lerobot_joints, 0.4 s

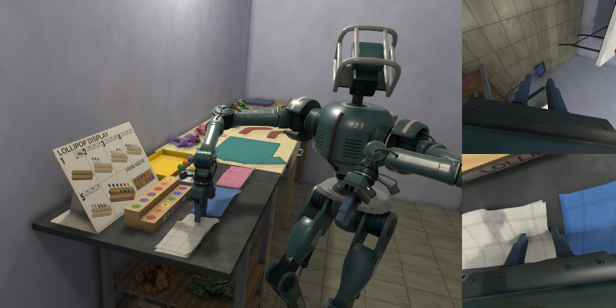R joints 87 46 -104 85 -91 70 101, 525 -258 18, 6 4 -100, -87 -49 -7, 45. L joints 95 65 -89 141 62 -83 -12, 409 217 182, 57 0 -82, 82 1 57, 28. Torso joints 352. Base. Camera 1264 635 659, -66 -68 -33, -73 68 7
{"right_j1.pos": 87.0, "right_j2.pos": 45.5, "right_j3.pos": -104.1, "right_j4.pos": 85.3, "right_j5.pos": -91.2, "right_j6.pos": 69.8, "right_j7.pos": 100.9, "right_grip.pos": 41, "left_j1.pos": 95.5, "left_j2.pos": 65.4, "left_j3.pos": -89.5, "left_j4.pos": 140.9, "left_j5.pos": 61.8, "left_j6.pos": -83.1, "left_j7.pos": -12.4, "left_grip.pos": 26, "t1.pos": 352.0, "forward.pos": 0.0, "left.pos": 0.0, "turn_left.pos": 0.0}

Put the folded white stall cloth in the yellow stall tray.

{"right_j1.pos": 86.2, "right_j2.pos": 45.2, "right_j3.pos": -104.2, "right_j4.pos": 84.7, "right_j5.pos": -91.5, "right_j6.pos": 69.1, "right_j7.pos": 100.8, "right_grip.pos": 41, "left_j1.pos": 95.5, "left_j2.pos": 65.3, "left_j3.pos": -89.5, "left_j4.pos": 140.8, "left_j5.pos": 61.8, "left_j6.pos": -83.1, "left_j7.pos": -12.4, "left_grip.pos": 26, "t1.pos": 351.8, "forward.pos": 0.1, "left.pos": 0.0, "turn_left.pos": 0.0}
